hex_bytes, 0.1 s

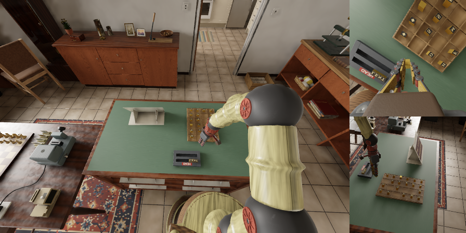R 199 862 409, -6 100 6, 82 1 58, 14. Base. Camera 943, 0 80 59, 100 0 0

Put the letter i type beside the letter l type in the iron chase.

7DA8047FA82B8A9773EEF800800800
